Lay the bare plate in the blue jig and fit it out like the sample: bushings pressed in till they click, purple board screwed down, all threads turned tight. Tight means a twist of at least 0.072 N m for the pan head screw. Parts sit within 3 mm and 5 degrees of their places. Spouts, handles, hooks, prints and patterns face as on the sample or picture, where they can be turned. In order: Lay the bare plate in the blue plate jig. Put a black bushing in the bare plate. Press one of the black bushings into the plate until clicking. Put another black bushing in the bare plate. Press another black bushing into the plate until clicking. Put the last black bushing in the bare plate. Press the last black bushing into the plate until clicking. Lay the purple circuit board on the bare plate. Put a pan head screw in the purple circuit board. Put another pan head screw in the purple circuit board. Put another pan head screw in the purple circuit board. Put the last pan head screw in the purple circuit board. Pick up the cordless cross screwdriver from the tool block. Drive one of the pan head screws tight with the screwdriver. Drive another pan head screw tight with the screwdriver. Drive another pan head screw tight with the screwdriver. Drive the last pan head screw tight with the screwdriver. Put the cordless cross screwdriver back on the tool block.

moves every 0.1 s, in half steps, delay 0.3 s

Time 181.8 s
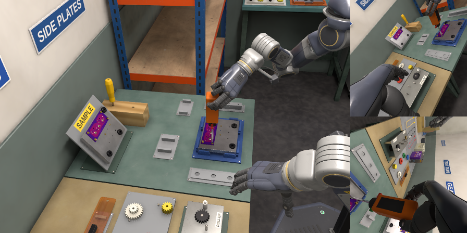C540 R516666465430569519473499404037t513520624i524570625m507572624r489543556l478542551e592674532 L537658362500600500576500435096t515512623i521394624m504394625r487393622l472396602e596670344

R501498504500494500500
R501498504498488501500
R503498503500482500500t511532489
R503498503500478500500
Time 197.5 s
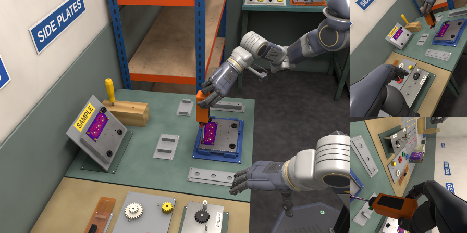C540 R509666467428568515478499402036t518521624i523572626m506573626r489543556l478542551e589671535 L537658362500600500576500435096t515512623i521394624m504394625r487393622l472396602e596670344

R502496499498488501500t505533489m499484495
R502490499t504534488i498481495m500483494
R502486499
hold
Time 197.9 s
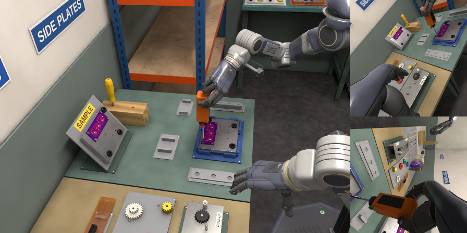C540 R509666468427568505492499400036t519522624i524573626m505573626r489543556l478542551e591668539 L537658362500600500576500435096t515512623i521394624m504394625r487393622l472396602e596670344

Rt500534488m499485495
Rm499486495
Rt498534488
hold
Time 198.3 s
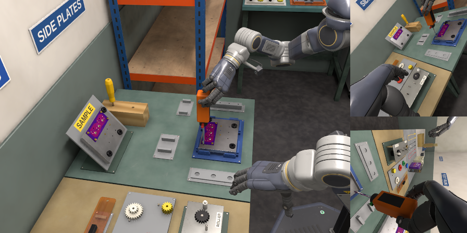C540 R509664467427568504493498400036t522522624i523573626m506571626r489543556l478542551e591667540 L537658362500600500576500435096t515512623i521394624m504394625r487393622l472396602e596670344

R504492499t497533488i499482495
R504488499
R504490499500502500500
R503494501500504500500t498533489m500486495
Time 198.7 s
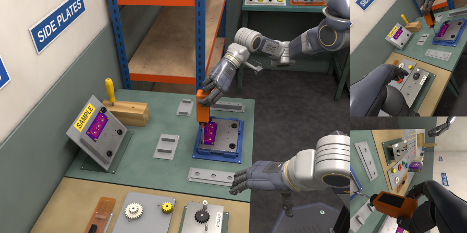C540 R509664467427568504493498400036t521522624i523573626m505571626r489543556l478542551e590667540 L537658362500600500576500435096t515512623i521394624m504394625r487393622l472396602e596670344

R503496501500504500500
R502496499498506501500
R504496499500506500500t499532489i498483496
R504496499500506500500
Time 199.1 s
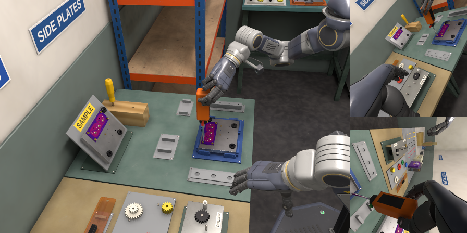C540 R509663468427568505491498400036t519522624i524573625m506572626r489543556l478542551e590666540 L537658362500600500576500435096t515512623i521394624m504394625r487393622l472396602e596670344

R502496499501506502500t499531490i498484496
R504498499500506500500
R504498499500506500500t499531490
R502496499500506500500
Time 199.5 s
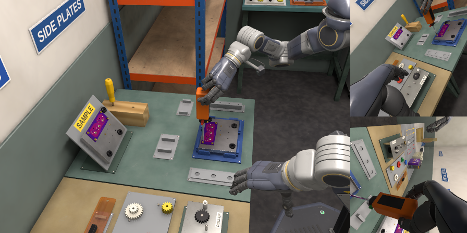C540 R508662468427568509486498401036t517522624i524573625m506573626r489543556l478542551e589667539 L537658362500600500576500435096t515512623i521394624m504394625r487393622l472396602e596670344

R502496499500506500500
hold
R504498499500504500500
R504498499500506500500
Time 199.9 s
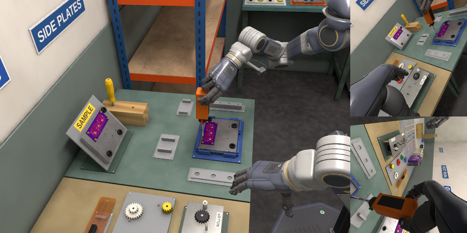C540 R508662467428568512482498402036t516522624i524572625m506573626r489543556l478542551e588667538 L537658362500600500576500435096t515512623i521394624m504394625r487393622l472396602e596670344

R504496499500506500500
R503496501500506500500
R503496501501506502500
R502496499501506502500
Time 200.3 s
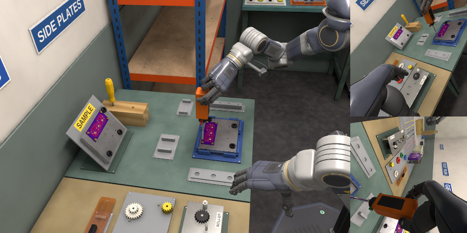C540 R509662467429568515478498403036t515522624i524572625m506573626r489543556l478542551e587668537 L537658362500600500576500435096t515512623i521394624m504394625r487393622l472396602e596670344

R504498499500506500500
R502498499500506500500
R504500499
R504500501500502500500
